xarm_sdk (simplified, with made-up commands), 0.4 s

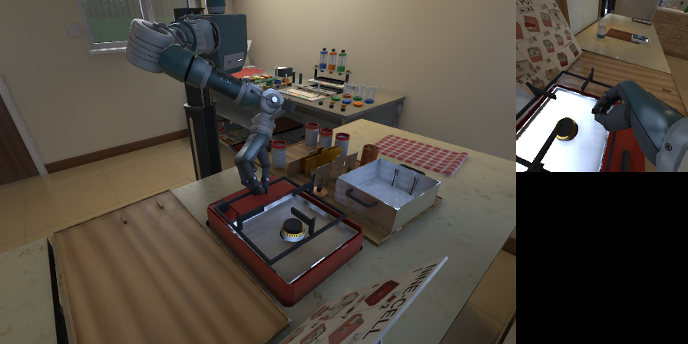R 526 -448 901, 44 -17 -88, -35 -94 0, 0, tips 15 39 124, 25 53 125, 7 53 125, -10 43 55, -22 42 51. Base. Camera 831 -929 1277, -47 72 -50, 84 54 -2
arm.set_servo_cartesian([526.4, -448.1, 900.9, 179.9, -28.3, -20.4])
arm.set_gripper_position(0)
arm.move_thumb(15.2, 38.8, 124.0)
arm.move_index(24.7, 53.4, 124.9)
arm.move_middle(6.7, 53.2, 125.0)
arm.move_ring(-9.7, 43.2, 55.3)
arm.move_little(-22.1, 42.1, 50.8)
base.move(0.0, 0.0, 0.0)

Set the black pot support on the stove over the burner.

arm.set_servo_cartesian([555.8, -424.9, 871.3, 180.0, -29.6, -20.2])
arm.move_thumb(23.2, 77.7, 102.0)
arm.move_index(18.6, 33.3, 114.8)
arm.move_middle(4.3, 34.6, 113.4)
arm.move_ring(-10.0, 42.4, 55.9)
arm.move_little(-21.8, 42.2, 50.9)
